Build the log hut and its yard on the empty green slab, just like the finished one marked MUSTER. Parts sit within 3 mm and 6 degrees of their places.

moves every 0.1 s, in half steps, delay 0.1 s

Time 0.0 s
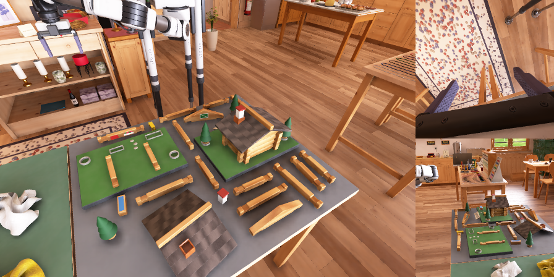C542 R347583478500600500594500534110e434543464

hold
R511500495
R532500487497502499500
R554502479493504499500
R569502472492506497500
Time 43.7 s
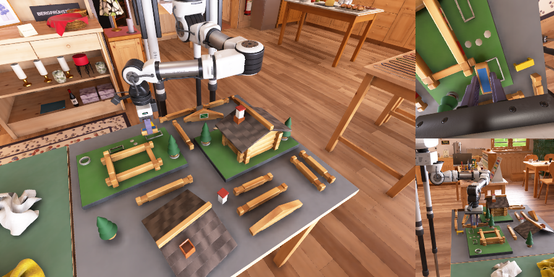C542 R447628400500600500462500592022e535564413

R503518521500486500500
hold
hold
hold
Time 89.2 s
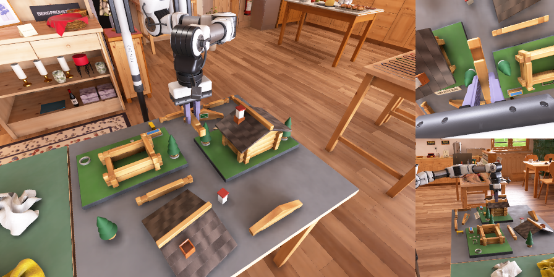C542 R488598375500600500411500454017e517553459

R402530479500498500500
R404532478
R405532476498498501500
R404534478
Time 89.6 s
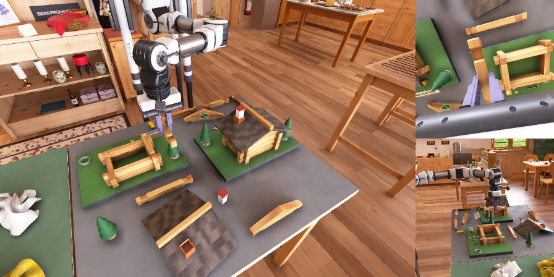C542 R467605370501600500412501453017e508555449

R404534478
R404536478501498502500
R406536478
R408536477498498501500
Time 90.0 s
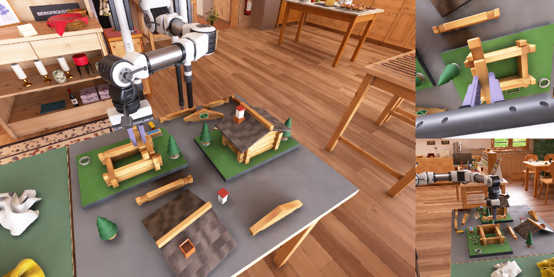C542 R446613365500600500412500452017e496559439

R411534480
R419532483
R436524486500498500500
R455518488
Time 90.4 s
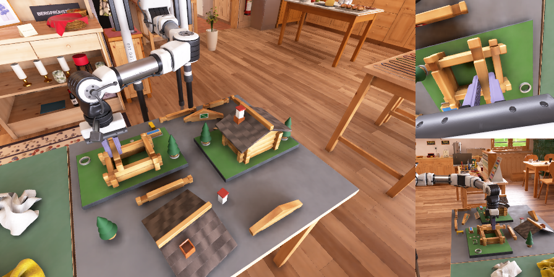C542 R427620360500600500413500451017e482562431

R475508494
hold
hold
R500500500
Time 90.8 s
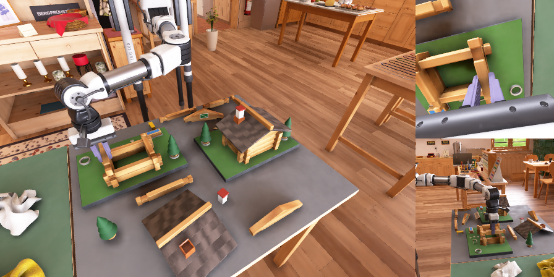C542 R420623359500600500413500451017e476563429

hold
R499504503499502498500
R497508504
R497518504
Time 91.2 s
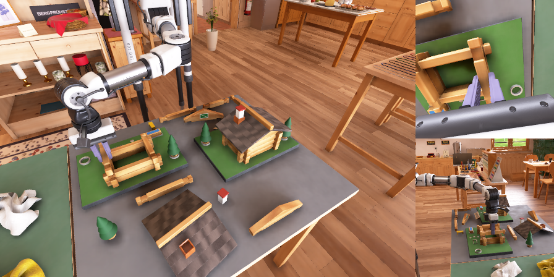C542 R420623359501600500413500451017e476563429

R498526501
R500526500
R500520500500500500513
R500512500
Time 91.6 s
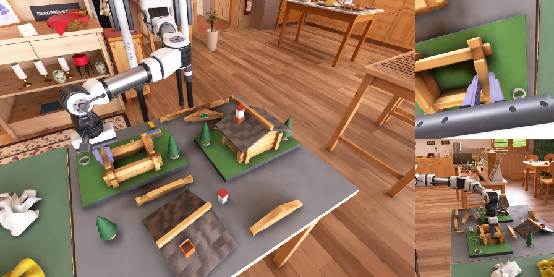C542 R420628359501600500413500451017e476565429

R500504500
hold
hold
hold
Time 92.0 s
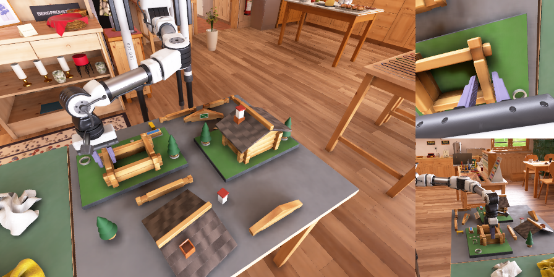C542 R420629359501600500413500451030e476566429

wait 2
R500468500
R502440504
R507438521
R512456541
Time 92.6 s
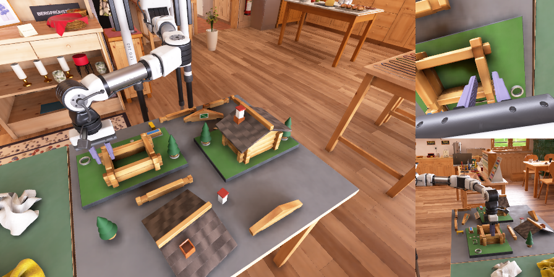C542 R420623359501600499413500451030e477563429

R521476565e561496527
R529490586503498501500e575508538
R532498593503496501500
R530500594
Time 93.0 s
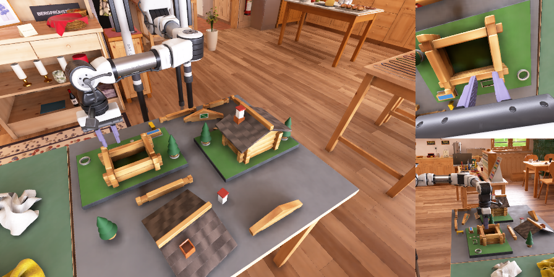C542 R424616373501600499413500451030e489561435

R531504596502498499500
R531508596
R529522590503498501500
R528538584
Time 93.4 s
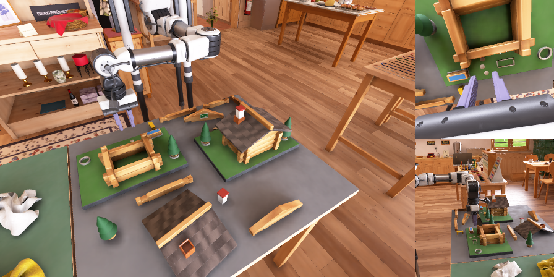C542 R431617393501600499414500450030e504562445

R527550582502498499500
R526554579
R523552573501498502500
R521546565501498502500e534532548
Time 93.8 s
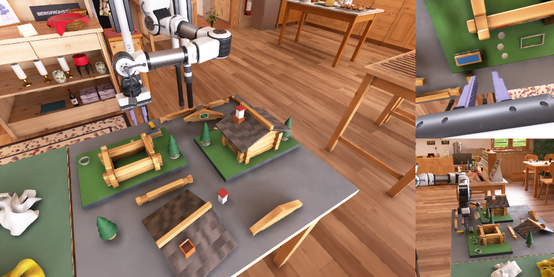C542 R437627411501600499414501448030e514566456

R517538551
R513528538502498499500
R506516522
hold
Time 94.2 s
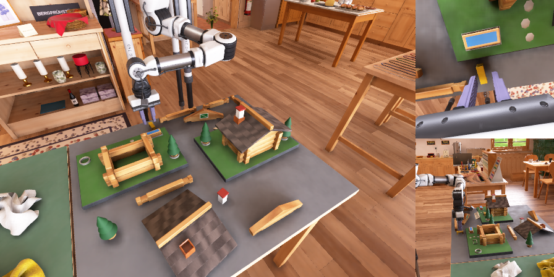C542 R441635422501600499415500447030e520572464

hold
hold
R504514498500502500500
R506528499
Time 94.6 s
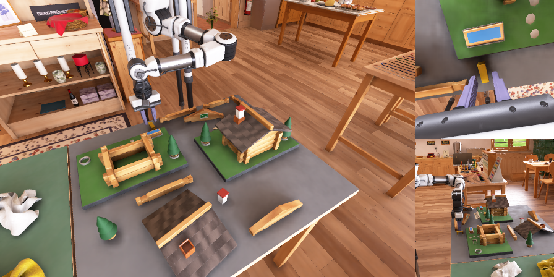C542 R441636423501600500415500447030e520572465

R504530498
R502522499
R500512500
R500504500
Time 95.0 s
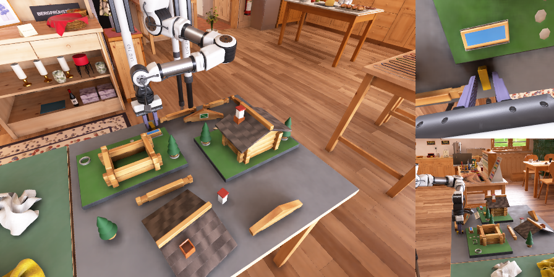C542 R441642423501600500415501448030e520574466

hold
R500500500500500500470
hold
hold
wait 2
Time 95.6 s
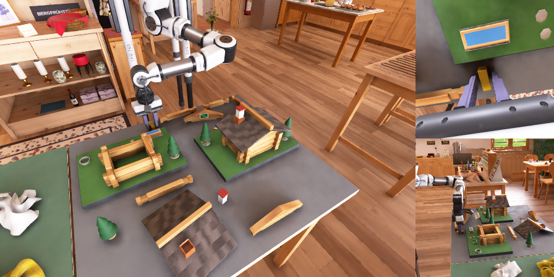C542 R441642423501600500415500448022e520575466

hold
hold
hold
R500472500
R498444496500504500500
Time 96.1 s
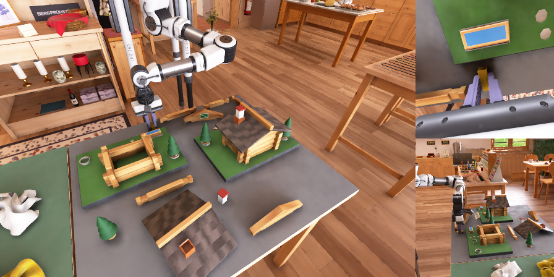C542 R441641423501600500415501448015e520575466

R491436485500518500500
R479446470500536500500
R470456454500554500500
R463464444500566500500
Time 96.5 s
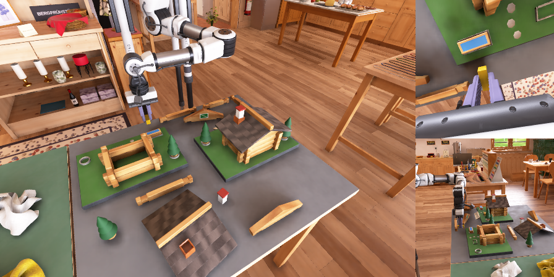C542 R438629418501600499406500465016e519568462

R459480440500572500500
R459494440500572500500e455498450
R460506442500572500500
R460512442498572501500
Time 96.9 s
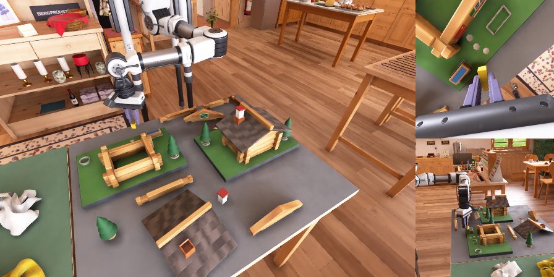C542 R430625405501600500402501517015e509564450

R460516442498574501500
R461518441498572501500
R463520444500568500500
R466522450500562500500
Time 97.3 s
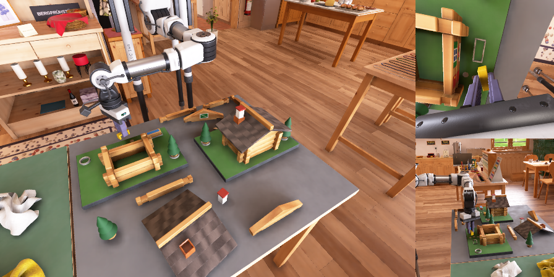C542 R421629393500600500425500566015e499564441

R473520460498550501500
R480514472497536499500
R489508485498520501500
R497502495500506500500
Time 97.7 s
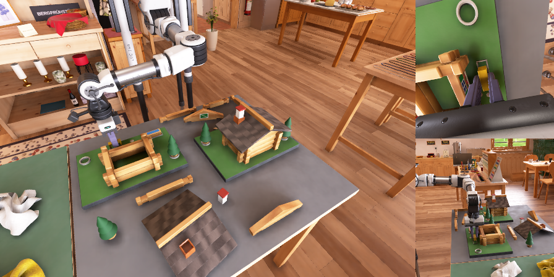C542 R416632385501600500451501587015e490565436

R502500499500500500500
R500500500
R498502501
R500512500
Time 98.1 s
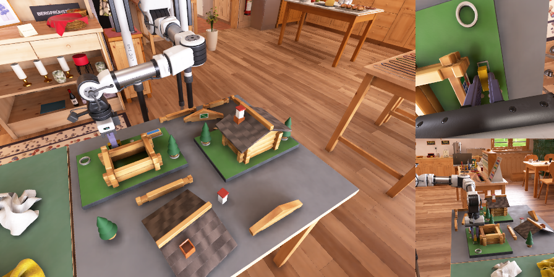C542 R416632385501600500452501587015e489566435

R500522500
R500524500
R500518500500500500513
R500510500
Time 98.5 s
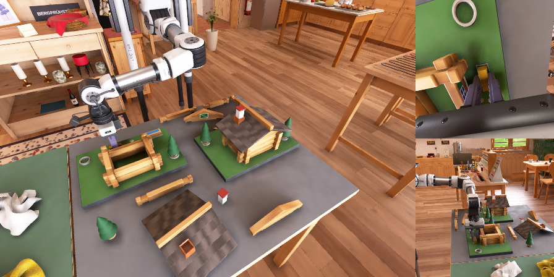C542 R416637385501600500451500587015e489567435

hold
hold
hold
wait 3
R500476500
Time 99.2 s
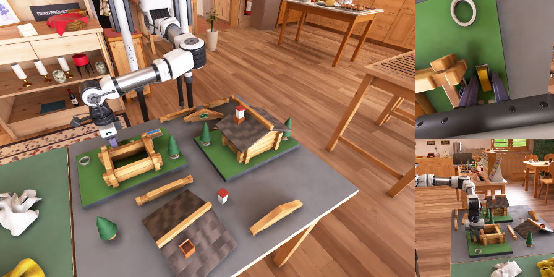C542 R416637385501600500451500587028e489568435

R504454503
R517448517
R532458536e542484524
R551474558e563490541
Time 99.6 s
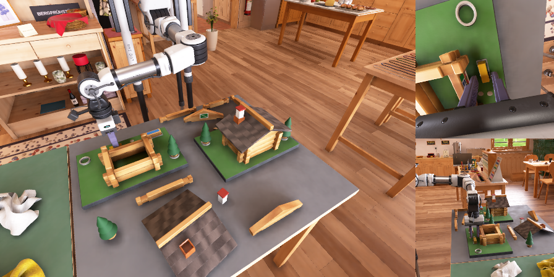C542 R417630386501600500452500587028e491564436

R566488575e577498557
R571496582e579496565
R572500583e575496571
R572502583e571498577
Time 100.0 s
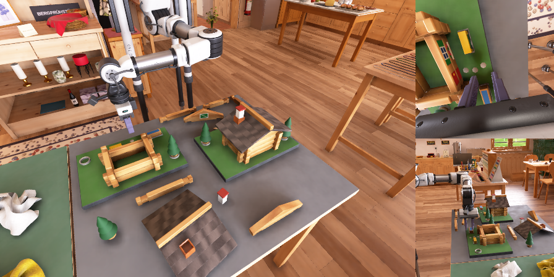C542 R430626401501600499451501587028e507563448

R574502583e567496583
R572504583e565500591
R571508582502498499500
R570516580
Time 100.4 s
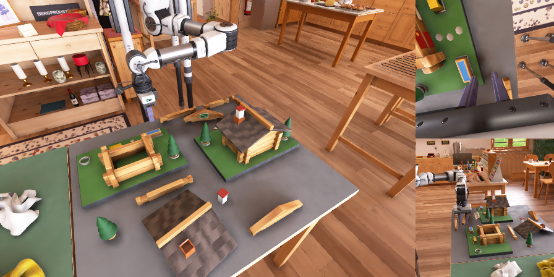C542 R446627419501600499452501587028e522562466

R570526580
R565528573
R557526566
R547522553
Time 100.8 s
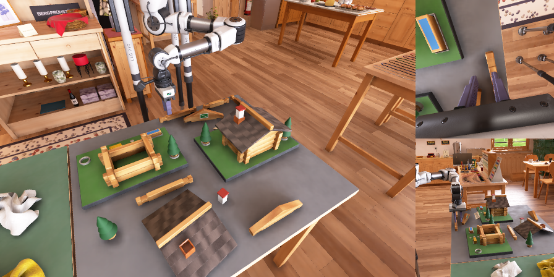C542 R460631436501600499451501587028e532562489

R534516539
R518510520
hold
R500500500
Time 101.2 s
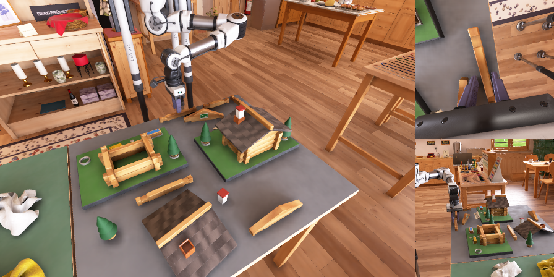C542 R468635445501600500451501587028e535562503

hold
R500502500
R502520499e503518505
R503536501
R503536501
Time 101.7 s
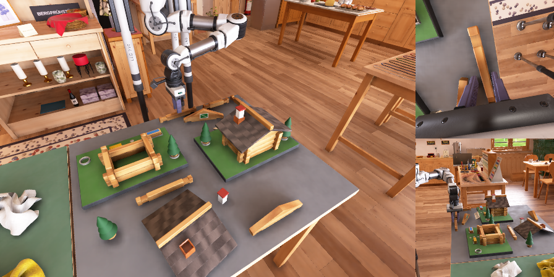C542 R468637445502600500451501587028e535563503

R500528500
R500516500
R500506500
hold
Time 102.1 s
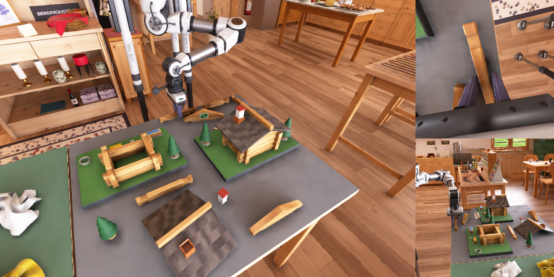C542 R468643445502600500451501587028e534567503

R500500500500500500472
hold
hold
hold
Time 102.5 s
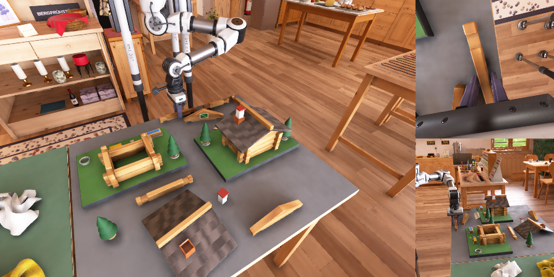C542 R468643445502600500451501587018e534567503

hold
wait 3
R500470500
R498444496
R488442484
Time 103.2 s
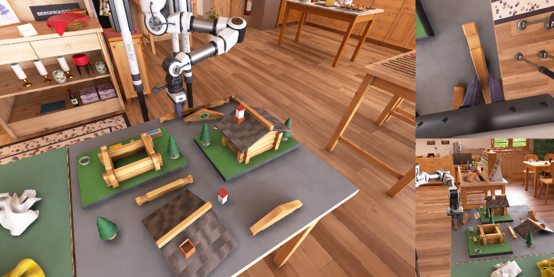C542 R468641445502600500451501587017e535565503

R474454463
R460460443
R451462428
R448464421
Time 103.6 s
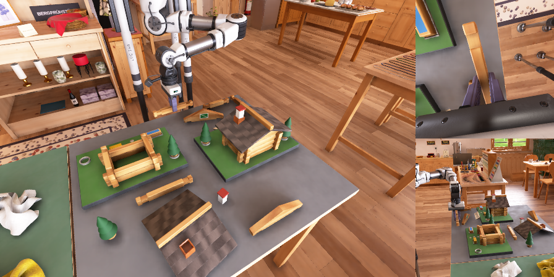C542 R463630437502600500451501587017e533560493

R449464418
R452466416
R457466416
R461466412e455494426
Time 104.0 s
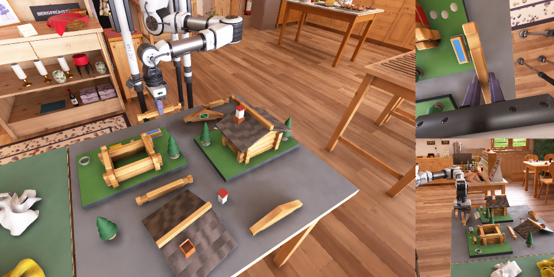C542 R452622420501600500451500587017e525558471

R464470409
R470484406
R477496403
R482502400
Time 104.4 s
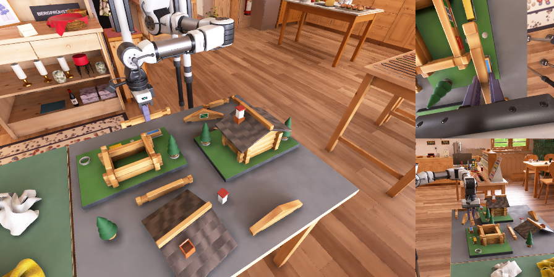C542 R444616400501600501451500587017e514556456

R488504398498502501500
R492506398
R497508400
R502512404
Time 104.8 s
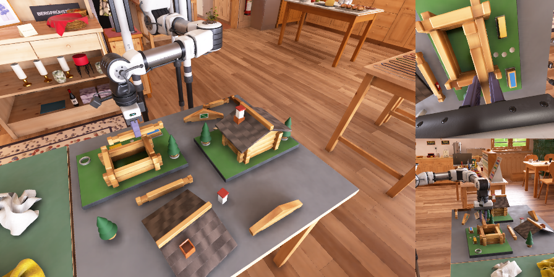C542 R441616378500600501451499587017e502557444

R503514412
R503514430
R503512450496500497500
R505508473
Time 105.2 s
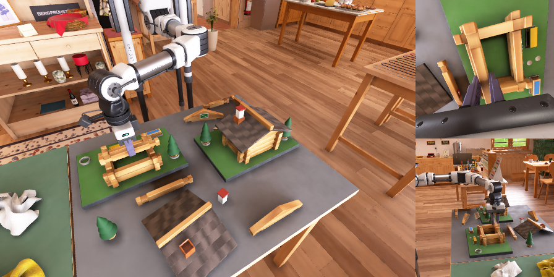C542 R441619360500600501451499587017e490558435

hold
R502500499500500500500
R500500500
hold
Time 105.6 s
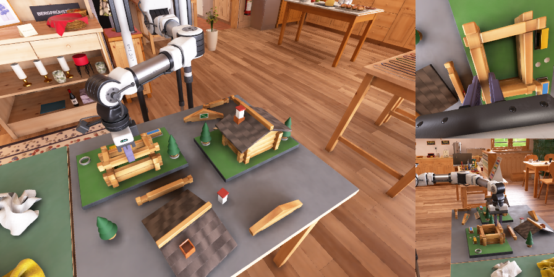C542 R442620357501600500451500587017e488559434

R500502500
R500510500
R500520500
R498524501
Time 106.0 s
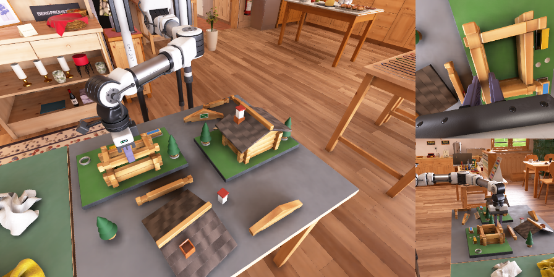C542 R442620357501600500451500587017e487559434

R500522500
R500518500
R500514500500500500513
hold
